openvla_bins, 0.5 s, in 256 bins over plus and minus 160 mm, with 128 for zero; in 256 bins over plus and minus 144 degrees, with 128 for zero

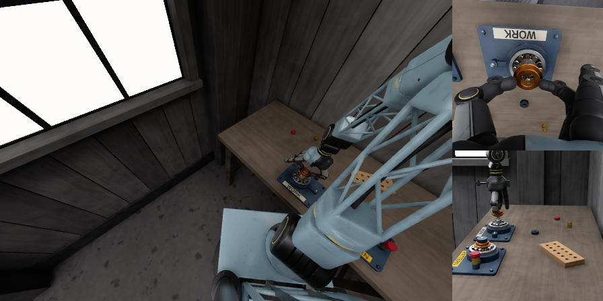R 427 109 800, 0 58 81, -63 -63 45, 39, tips 0 -32 159, 30 108 170, 0 31 160, -30 95 176. Base. Camera 1689, 0 -58 -81

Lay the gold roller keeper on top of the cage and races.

129 134 137 128 128 128 42 128 128 128 128 128 128 128 128 128 128 128 128 128 128 128
